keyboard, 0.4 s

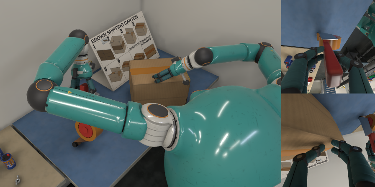R 77 754 902, -74 64 22, -48 -28 -83, 15, tips 0 -16 145, 12 16 146, -12 15 147. L -225 728 740, 1 93 -38, 89 -19 -43, 16, tips 0 16 145, 12 -17 147, -12 -17 146. Base. Camera 1786, 0 69 73, 100 0 0

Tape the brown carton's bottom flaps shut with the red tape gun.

R> z6 L> d28 f23 w49 i1 q3 j1 x15
